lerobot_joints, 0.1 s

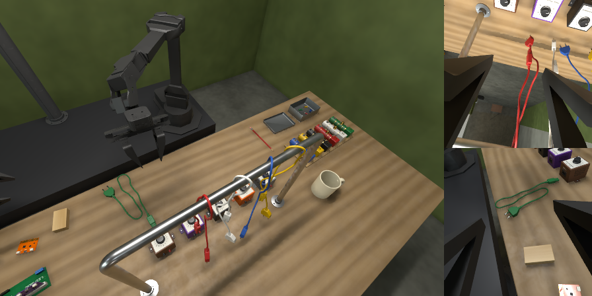R joints 50 -16 139 101 25 60, 246 -118 216, 20 88 -43, 98 -18 9, 66. L joints 45 -6 96 -26 63 48, 415 227 304, 60 -5 -80, 6 100 -2, 48. Camera 763 170 782, -47 40 -79, 56 82 8
{"right_j1.pos": 49.9, "right_j2.pos": -16.3, "right_j3.pos": 139.0, "right_j4.pos": 100.6, "right_j5.pos": 25.0, "right_j6.pos": 60.5, "right_grip.pos": 100, "left_j1.pos": 44.9, "left_j2.pos": -5.9, "left_j3.pos": 95.6, "left_j4.pos": -25.9, "left_j5.pos": 62.6, "left_j6.pos": 48.3, "left_grip.pos": 73}

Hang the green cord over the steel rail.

{"right_j1.pos": 49.9, "right_j2.pos": -16.3, "right_j3.pos": 139.0, "right_j4.pos": 100.6, "right_j5.pos": 25.0, "right_j6.pos": 60.5, "right_grip.pos": 100, "left_j1.pos": 49.5, "left_j2.pos": -5.1, "left_j3.pos": 100.4, "left_j4.pos": -27.8, "left_j5.pos": 62.2, "left_j6.pos": 58.1, "left_grip.pos": 73}
